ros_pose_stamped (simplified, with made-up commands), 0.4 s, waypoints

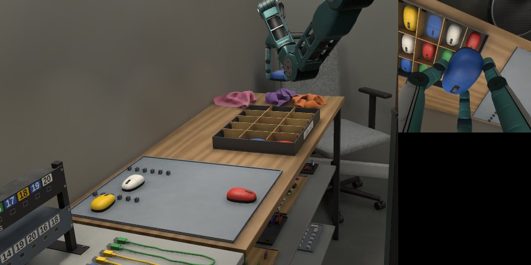R 220 -492 293, -1 -2 -100, 49 87 -2, 64, tips 0 -38 161, 36 21 164, -36 21 164. Base. Camera 346 1328 701, 9 -94 -32, -99 -8 -7
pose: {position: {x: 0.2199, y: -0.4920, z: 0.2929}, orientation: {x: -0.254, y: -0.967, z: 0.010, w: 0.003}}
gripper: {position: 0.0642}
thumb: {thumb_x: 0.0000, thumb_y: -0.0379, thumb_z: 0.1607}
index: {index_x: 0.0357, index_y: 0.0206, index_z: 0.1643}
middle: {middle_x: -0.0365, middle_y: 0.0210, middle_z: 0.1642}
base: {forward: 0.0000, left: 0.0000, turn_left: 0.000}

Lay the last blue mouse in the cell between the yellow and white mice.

pose: {position: {x: 0.1602, y: -0.6160, z: 0.3872}, orientation: {x: -0.177, y: -0.983, z: 0.043, w: 0.009}}
gripper: {position: 0.0490}
thumb: {thumb_x: 0.0000, thumb_y: -0.0280, thumb_z: 0.1594}
index: {index_x: 0.0333, index_y: 0.0194, index_z: 0.1643}
middle: {middle_x: -0.0320, middle_y: 0.0188, middle_z: 0.1641}
